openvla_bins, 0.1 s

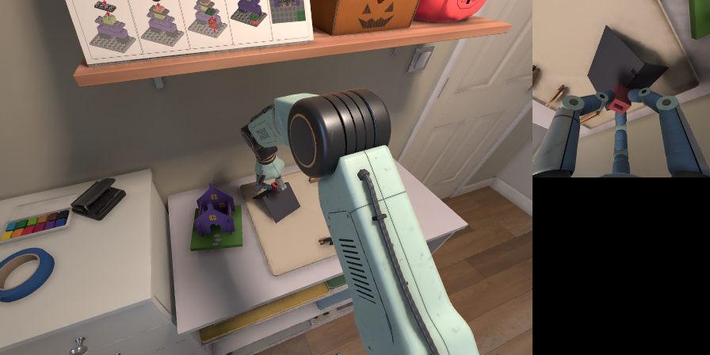R 31 26 835, 21 58 79, -61 -56 56, 24, tips 0 -19 146, 18 10 146, -18 10 146. Base. Camera 709, 0 -71 -70

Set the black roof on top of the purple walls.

128 122 122 128 128 128 16 128 128 128 128 128 128 128 128 128 128 128 128
